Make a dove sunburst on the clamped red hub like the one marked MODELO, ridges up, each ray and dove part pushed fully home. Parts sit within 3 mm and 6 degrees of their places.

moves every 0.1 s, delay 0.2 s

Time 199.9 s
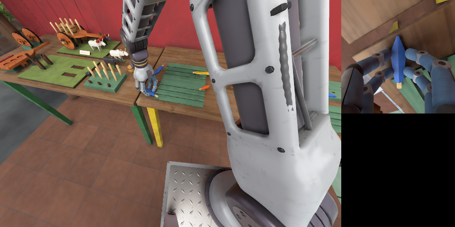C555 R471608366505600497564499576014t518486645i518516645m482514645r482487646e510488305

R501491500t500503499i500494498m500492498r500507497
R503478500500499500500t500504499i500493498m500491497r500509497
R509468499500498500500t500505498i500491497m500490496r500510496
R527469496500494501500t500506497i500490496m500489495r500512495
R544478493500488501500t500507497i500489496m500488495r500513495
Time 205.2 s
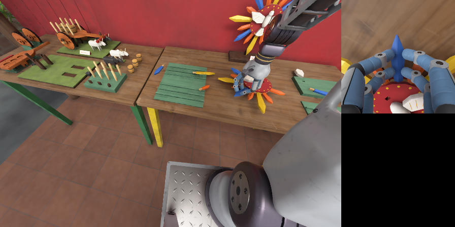C555 R589599356500600497449503586012t519487645i518515645m482513646r482486646e565473292

Rt500482502i500518502m500520502r500482501
R500499500t500490502i500513502m500514502r500487502
R500496500i500505500m500505500r500495500
R498492501t500501500m500502500
R490486505i500499500
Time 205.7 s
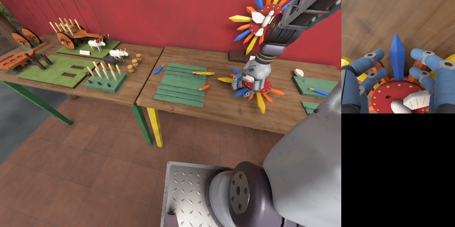C555 R589598356500600497449503586044t519469647i518530646m482530646r482471647e565473291

R480483511500499500500
R467486519500497501500
R455492524500496501500m500499500
R448497527501494500500
R447499527501492500500
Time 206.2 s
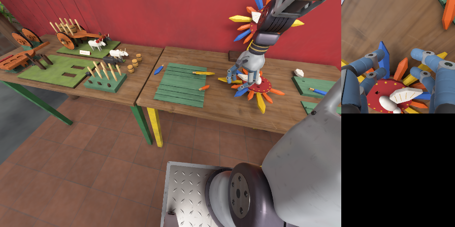C555 R576591363500600497446503584043t519470647i518529646m482530646r482470646e559472291

R448500527501492501500
R448500527501492501500
R448500528500491501500
R448501528500491501500
R448501527501492501500
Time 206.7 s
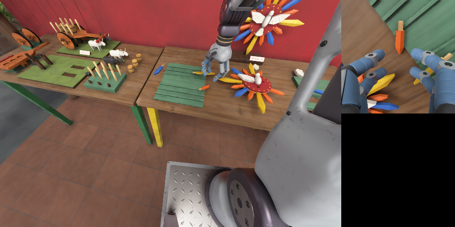C555 R548591378500600498434502575043t519470647i518529646m482529646r482470646e549477301

R448500527501492501500
R448500527501492500500
R448500527501492500500
R448500527501491501500
R448501527501491501500
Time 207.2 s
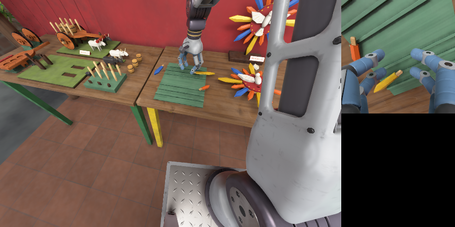C555 R520591393501600499423501564043t519470647i518529646m482529646r482470646e536485312

R448500527501492501500
R448500527501492500500
R448501527501493500500
R450503526501494501500
R461508521
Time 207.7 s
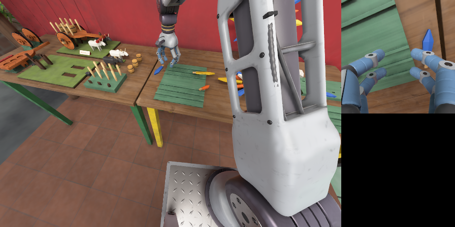C555 R492591408501600500414501552043t519470647i518529646m482529646r482470646e522499323

R473511515
R486508508500500500500
hold
R500500500
hold
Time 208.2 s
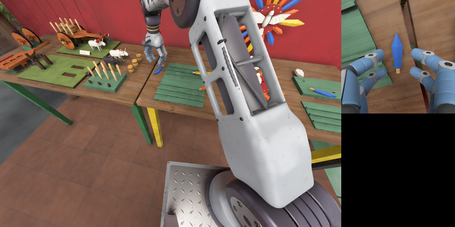C555 R480595415500600500413500549043t519470647i518529646m482529646r482470646e515510330

hold
hold
R502512501
R503524502499500501500t500505499i500494499m500494499r500506499
R503532503t500502500i500499500m500499500r500501500
R502529502499500501500t500502500i500497500m500497500r500503500
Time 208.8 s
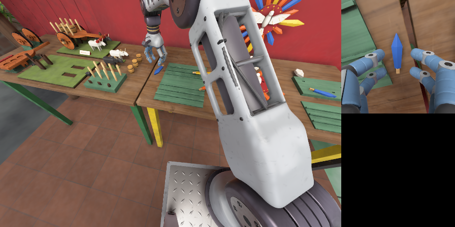C555 R480600415500600499413500549041t519471646i518528646m482528646r482471646e515512331

R501522500t500499501i500502501m500502501r500499501
R501512500t500499500
R500504500
hold
hold
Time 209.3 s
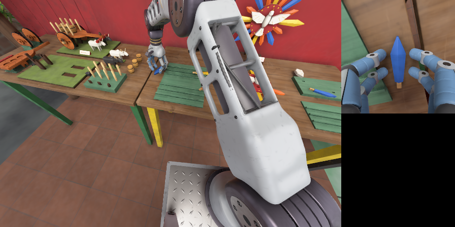C555 R481610415499600498413500549039t519472647i518528647m482528647r482472647e515516334

hold
Rt500503500i500496500m500496500r500504500
Rt500505500i500495500m500495500r500505500
Ri500494500m500495500r500505500
Rt500505500i500494500m500495500r500505500
Rt500505500i500494500m500495500r500505500
Rt500505500i500494500m500495500r500505500
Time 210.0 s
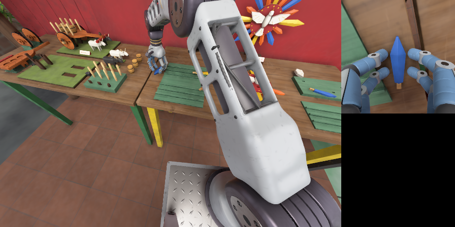C555 R481610415499600498413500549030t519477646i518523647m482523647r482477647e515516333

Rt500505500i500494500m500495500r500505500
Rt500505500i500494500m500495500r500505500
Rt500499500i500500499m500495500r500505500
Rm500494500r500505500
Rt500507498i500489496m500491497r500509497
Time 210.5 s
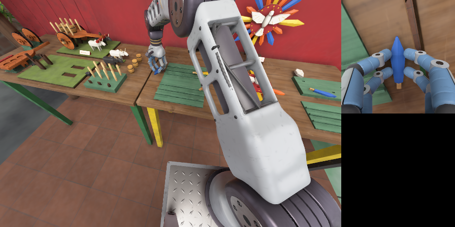C555 R481609415499600498413500549019t519482647i518517647m482516647r482484647e515516333

Rm500491496r500509496
R500499500t500507498
R500495500t500505498i500491497m500493497r500508497
R503483499t500506497i500490496m500492496r500509496
R507467497t500507497i500488496m500491496r500510496
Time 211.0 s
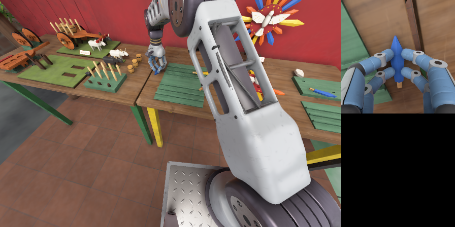C555 R481608415499600498413500549012t519486646i518513646m482513646r482486646e515515333

R519464490500498500500t500508497i500487495m500489495r500512495
R536474481500495500500t500509497i500486495m500488495r500513495
R550486475500493500500t500510496i500484493m500486494r500514494
R554494473500490500500i500483492m500485493r500516493
R554498473500489499500t500511495i500482492m500484493r500517493
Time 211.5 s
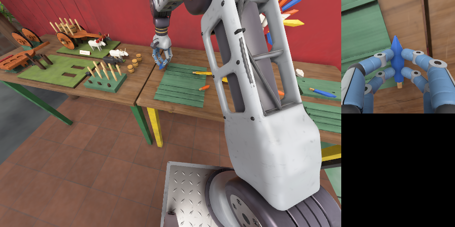C555 R498595407498600499409499542012t519486646i518513646m482513646r482486646e524500325

R554499472500488499500t500512495i500481491m500483492r500518492
R555499472500488500500t500513494i500479490m500481491r500519491
R555498473500488500500t500514493i500478489m500480490r500521490
R554498473500488499500t500515493i500477488m500479489r500522489
R554499472500487499500t500516493i500476488m500478489r500523489
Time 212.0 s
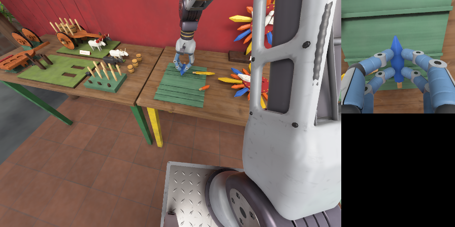C555 R524594393498600499403498523011t519486646i518513646m482513646r482486646e539485312

R555499472500487499500t500517492i500475487m500477488r500524488
R555499473500488499500i500473486m500475487r500525487
R554499473500488499500t500518491i500472485m500474486r500526486
R554499473500488499500t500519490i500471484m500473485r500528485
R555498473500488499500t500520490i500470483m500472484r500529484
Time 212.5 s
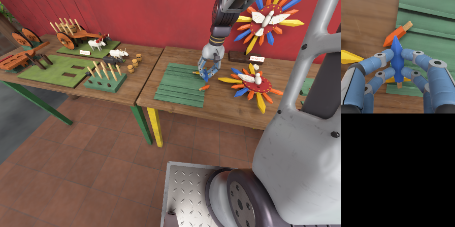C555 R553593378499600499400499500011t519486646i518513646m482513646r482486646e551477301

R555498472500488499500t500521489i500469482m500471483r500530483
R554498472500488499500t500522489i500468482m500470483
R554499473500487499500t500522488i500467480m500469481r500532481
R555499473500487499500t500523488i500466480m500468481r500533481
R555499472500488499500t500524487i500465478m500467479r500534479
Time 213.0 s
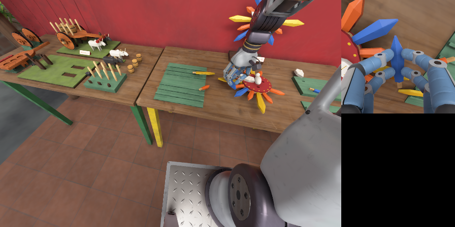C555 R582593363499600500403499477011t519486646i518513646m482513646r482486646e562473291

R554499472499488499500t500525486i500464477m500466478r500535478
R554499473499488499500
R554498473500488499500t500526485i500462475m500464476r500537476
R555499472500490499500
R554503473500492499500t500528484i500460473m500462474r500539474
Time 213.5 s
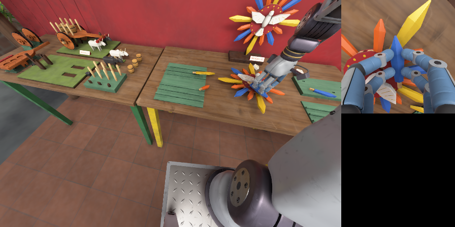C555 R614592347499600500411499454011t519486646i518513646m482513646r482486646e572472285

R552510475500495499500
R539515482499497499500t500529482i500458471m500460472r500540472
R520517493t500530482i500458470m500459471r500541471
R505515500t500531481i500457469m500459470r500542470
R500510501t500526486i500463476m500465477r500536477
